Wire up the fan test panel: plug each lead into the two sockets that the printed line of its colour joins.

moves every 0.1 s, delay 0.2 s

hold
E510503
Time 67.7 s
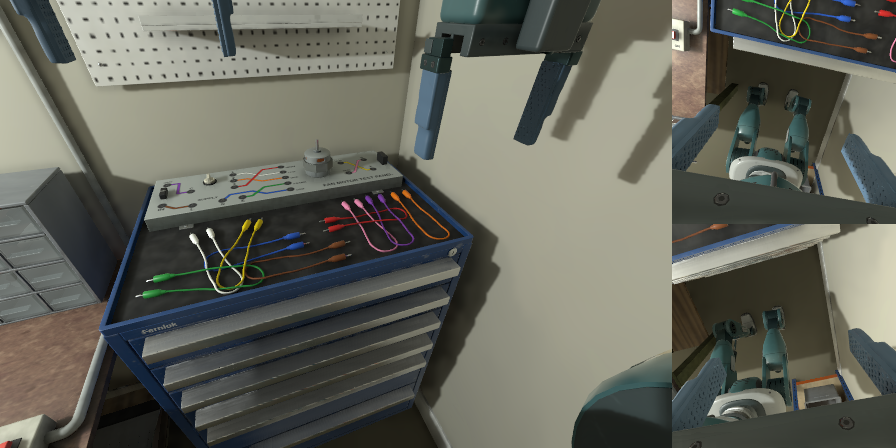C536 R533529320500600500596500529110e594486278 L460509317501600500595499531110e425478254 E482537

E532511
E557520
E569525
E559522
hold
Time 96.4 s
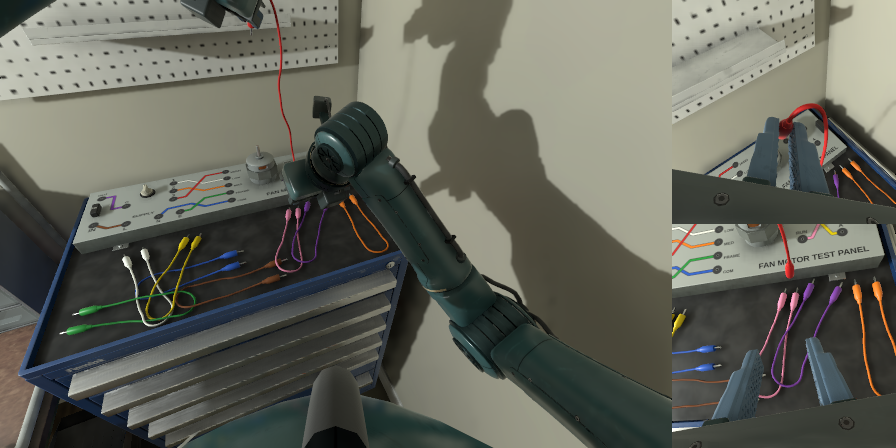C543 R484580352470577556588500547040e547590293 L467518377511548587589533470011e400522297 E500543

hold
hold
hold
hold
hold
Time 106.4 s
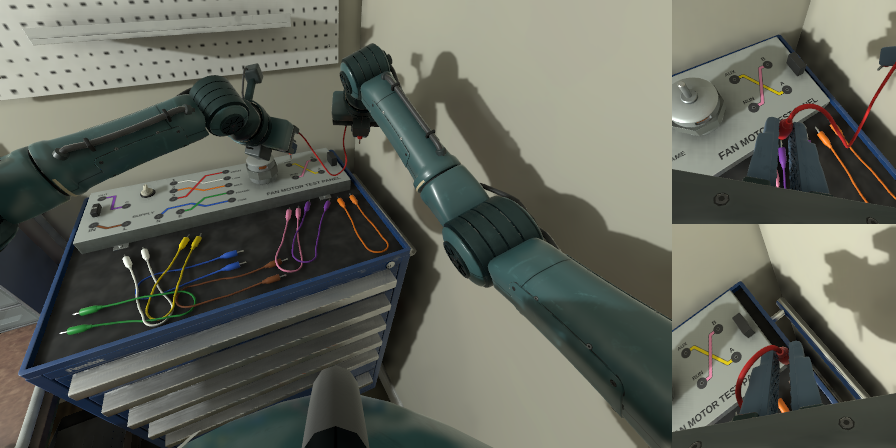C543 R510576404506576564600500492011e541562308 L473575388529566570593500462011e400549300 E500543

B518502558
B521502567
L500500500 B522502572
B522503572
B520503569
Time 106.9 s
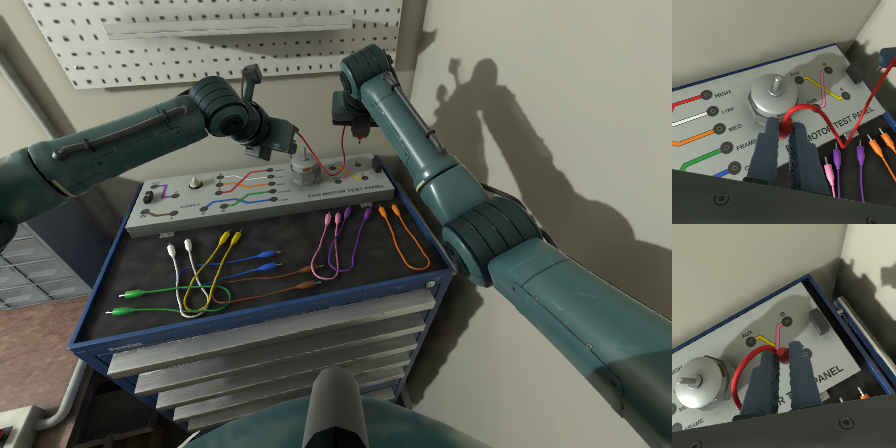C543 R510577403506577564600500492011e541562307 L473575387529565570593499462011e401549300 E500543

B518502562
B515501550
B511501537
B507501521
hold
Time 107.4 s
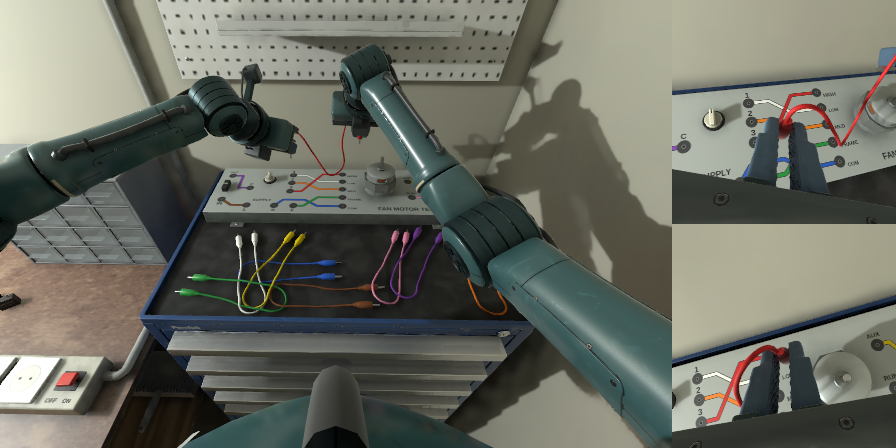C543 R510577403506577564600499491011e541562308 L473575387529565570592499462011e400549299 E500543

hold
hold
hold
hold
hold
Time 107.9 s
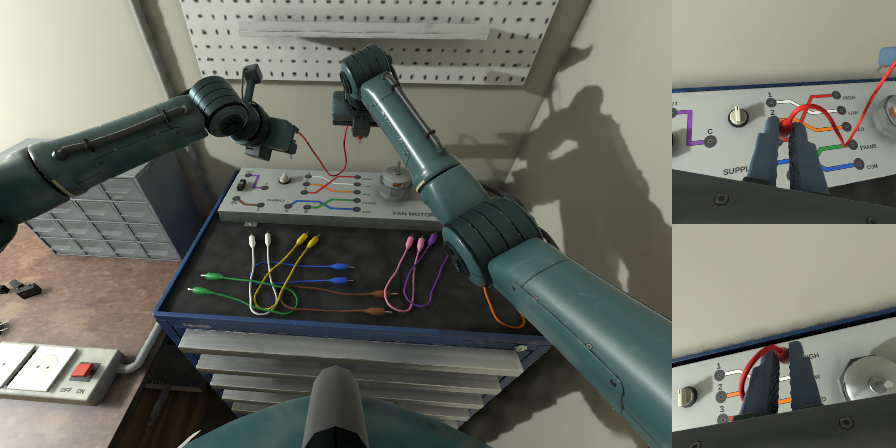C543 R510577403506577564600500492011e541562307 L473575387529565570593499462011e401549300 E500543

hold
R500505502 L502505502
R500513504 L503513504
R501524508 L506524507
R501531511 L508531509
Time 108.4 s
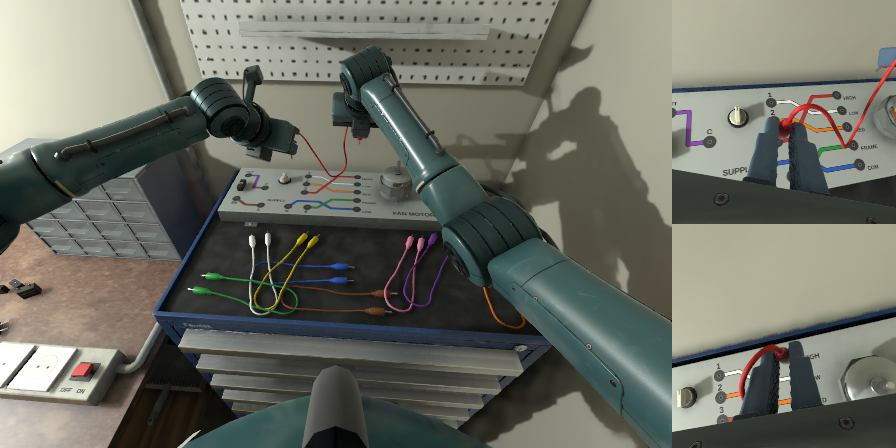C543 R510580405506577564600500492011e541563307 L474579389529565570593499462011e402550300 E500543

R501535512 L510535510
R501534511 L508534509
R500529507 L505530506
R500523503 L503524503
R500517501 L501516501
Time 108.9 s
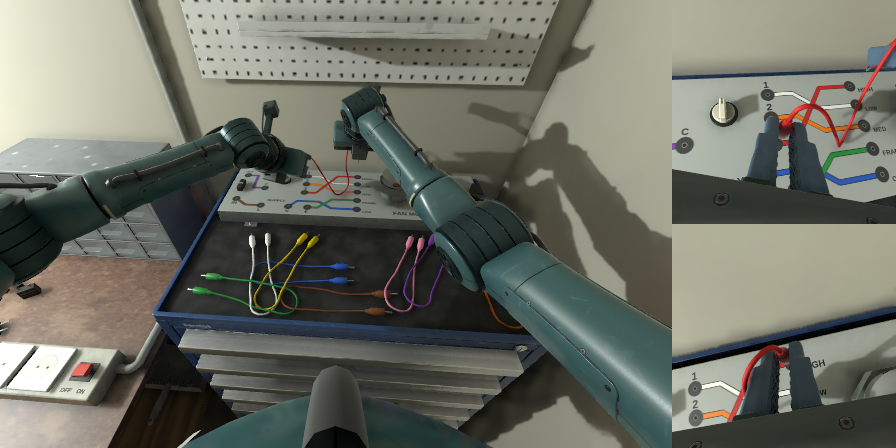C543 R511597409506577564600500492011e539563306 L478596393529565570593499462011e408558302 E500543

R500510501 L500510500
R500504500 L500504500
hold
hold
hold
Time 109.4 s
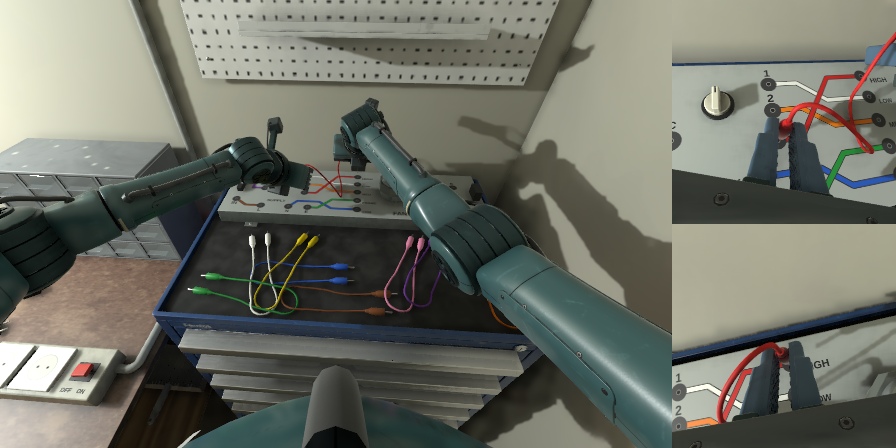C543 R511601410506576564600500492011e538564306 L478600393529565570593499462011e409561302 E500543

R500502500 L501501500
R500504499 L501503499e500497501
R500506499 L501505499e500497501
R501506499 L500505500e500500500
R500506500 L500505501e501504499
R500506500 L500506500
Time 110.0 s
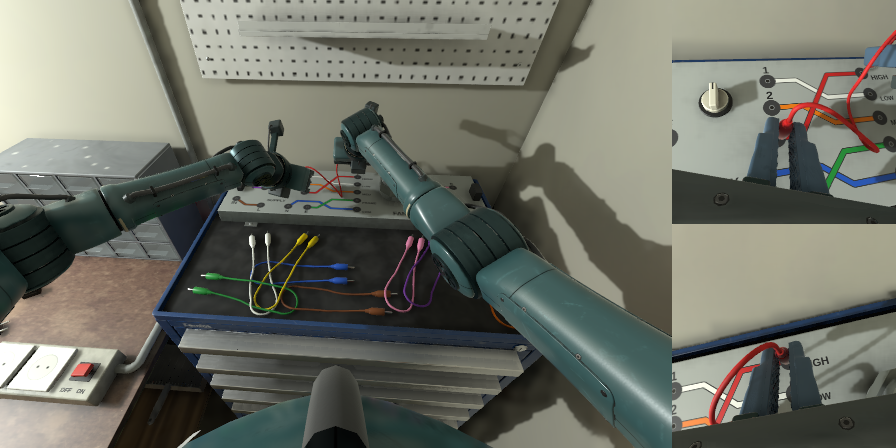C543 R511603409506577564600500492011e538565305 L478602393529565570593499462011e409560302 E500543

R500505500 L500506500
R500505500 L500506500
hold
hold
hold
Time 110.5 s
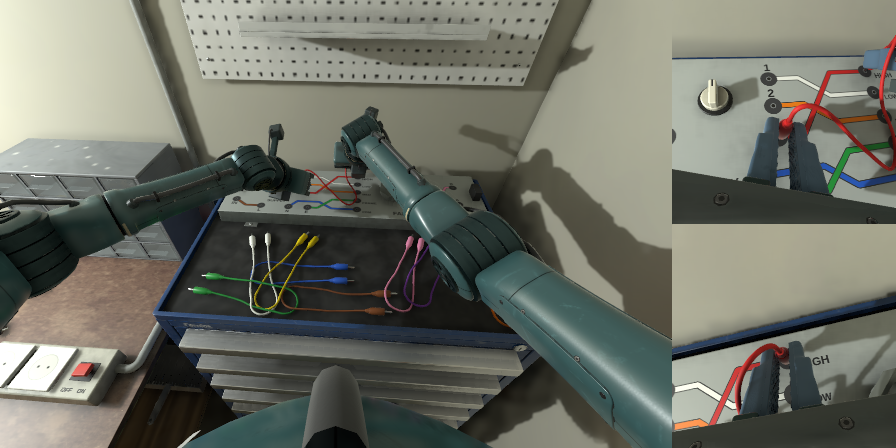C543 R511605410506576565600500492011e538566306 L478603393529565570593500462011e409562302 E500543

L500502500
L500499500
L501496500
L501494500
L500495500
hold
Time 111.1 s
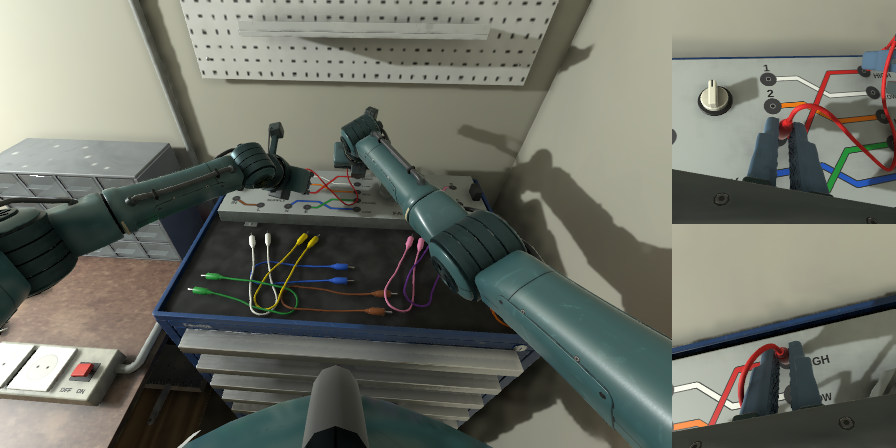C543 R511605410506576564600500492011e538566305 L478601393529565570593499462011e409561302 E500543

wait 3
L499501500
L499502500
L499504500
L499505500
L499506500
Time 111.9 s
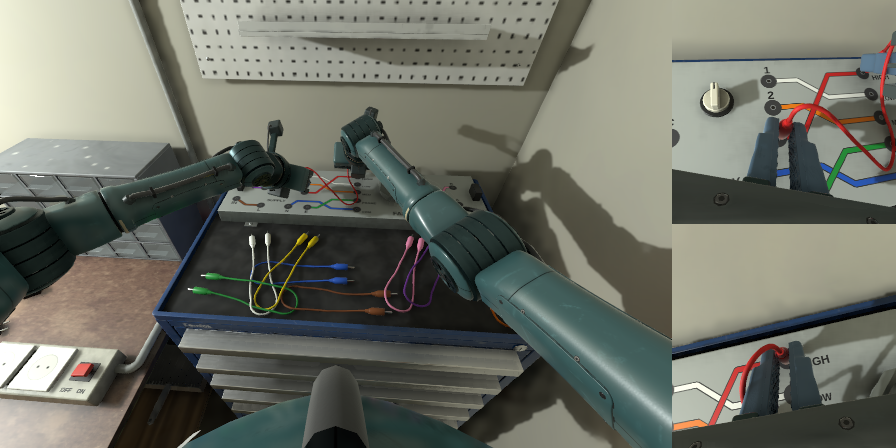C543 R511605410506576564600499492011e538566305 L478601393529565570593499462011e409561302 E500543

L499506500
L500506500
hold
hold
hold
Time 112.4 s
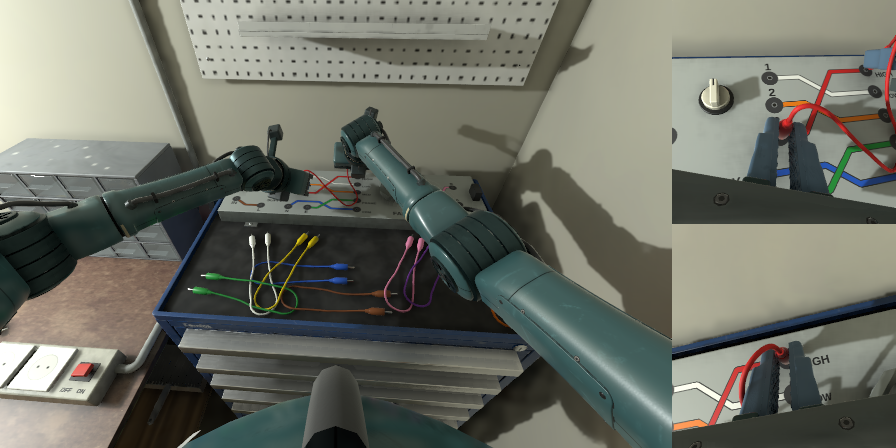C543 R511605410506576564600500492011e538566305 L477603393529565570593499462011e409562301 E500543

R500503500 L500507500
L500511500498500501500
R500504500 L499516499497500501500
R500504500 L499518499496500501500
R500506500 L499520499
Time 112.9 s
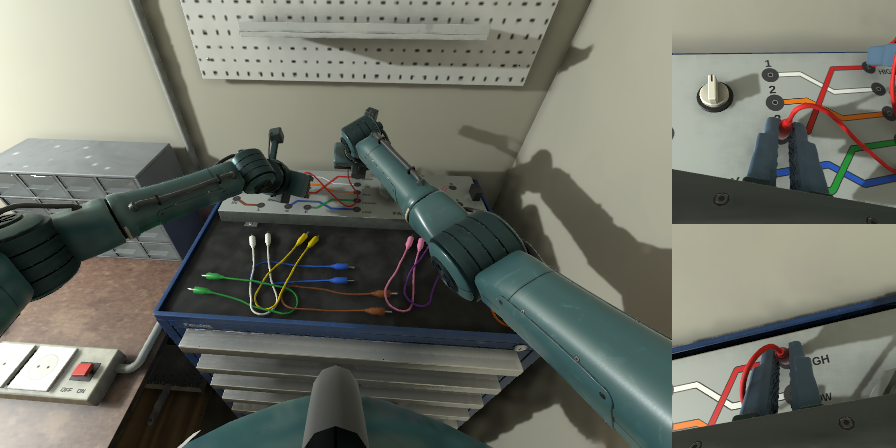C543 R511605410506576565600500492011e538566306 L477605394529565570592499462011e409563302 E500543

R500508500 L499519499496500502500
R500511500497500500500 L499513498
R500516499496500500500 L499510499498500501500
R500518499496500500500 L499508499
R500518499 L499505499
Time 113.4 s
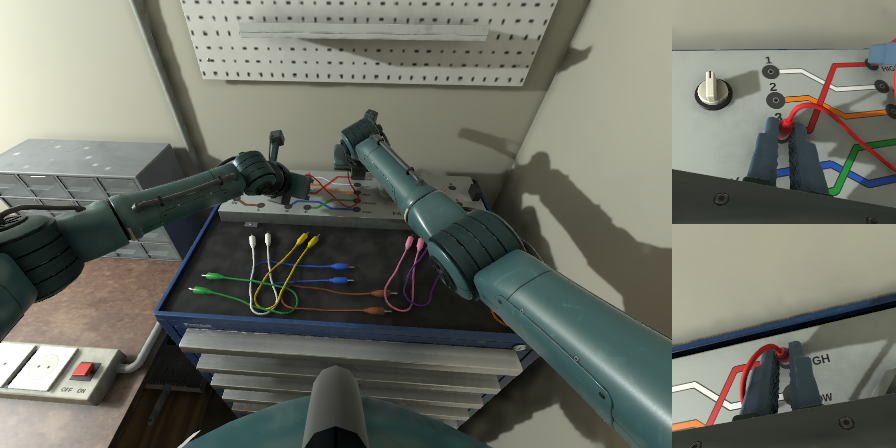C543 R511607410506576564600499492011e537565306 L477606394529565570592499462011e410564302 E500543

R500515499
R501512499 L500504499
R501506499499500501500 L500502499499500500500
R501500499500500500500 L500499499
R500499499
